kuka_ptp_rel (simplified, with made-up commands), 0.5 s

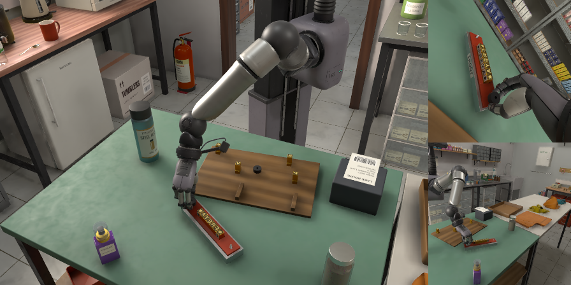R joints 139 40 -78 97 100 -40 -99, 186 -649 40, 0 1 -100, 55 -83 -1, 16, tips 11 24 104, 20 54 105, 5 51 104, -9 34 51. Torso joints 682. Base. Camera 800 -1006 749, -65 47 -59, 62 79 -5

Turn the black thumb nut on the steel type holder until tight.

PTP_REL {A1 -16.51, A2 -9.46, A3 3.80, A4 -0.87, A5 -25.33, A6 11.33, A7 69.59}
GRIP(1.4)
SET_ring({ring_x 0.0, ring_y 1.3, ring_z -3.4})
